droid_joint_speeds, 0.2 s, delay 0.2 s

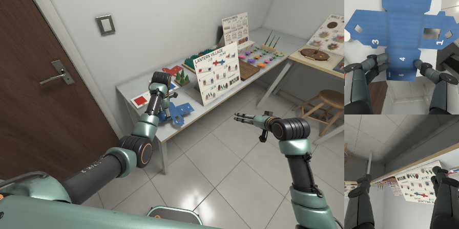R joints 5 28 118 21 -74 -77, 581 -330 133, 73 0 -68, 0 100 0, 126, tips 0 -75 146, 12 74 147, -12 74 147. L joints 42 -15 65 -11 -107 39, 612 116 61, 0 0 -100, -84 -54 0, 56, tips 0 36 142, 12 -37 143, -12 -37 143. Torso joints 688. Base. Camera 130 9 645, 64 8 -77, 13 -99 0

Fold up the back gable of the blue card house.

[0.02, -0.04, -0.01, -0.02, -0.03, 0.04, 0.00, 0.000, 0.010, 0.000, 0.000, -0.005, 0.000, 0.000, -0.005, 0.000, 0.01, 0.00, -0.01, 0.00, 0.00, -0.04, 0.67, 0.000, 0.000, 0.000, 0.000, 0.000, 0.000, 0.000, 0.000, 0.000, 0.000, 0.000, 0.000, 0.00]
